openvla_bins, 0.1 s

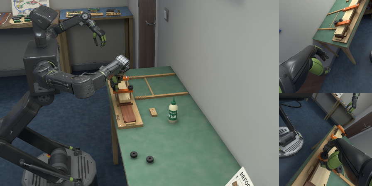R -139 -29 1728, 1 88 48, -35 -45 82, 38, tips 16 21 124, 24 73 125, 6 73 125, -10 40 66, -21 39 59. L -293 -353 2214, 0 87 48, -92 -19 35, 26, tips 15 -26 124, 24 -67 126, 6 -67 126, -10 -40 66, -21 -39 59. Base. Camera 916, 0 -87 -48

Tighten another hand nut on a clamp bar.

128 128 128 128 89 106 99 128 128 128 128 128 128 128 128 128 128 128 128 128 128 128 128 128 128 128 128 128 71 128 128 128 128 128 128 128 128 128 128 128 128 128 128 128 128 128 128
